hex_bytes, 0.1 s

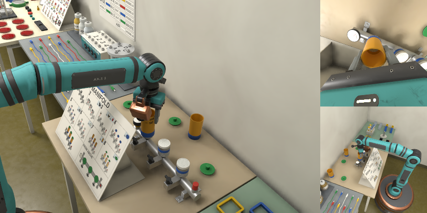R -6 741 897, 0 100 0, 94 0 -34, 57. Base. Camera 901, 3 61 80, 100 -5 0

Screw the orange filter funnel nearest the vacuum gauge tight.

8008008008008008005D5800800800
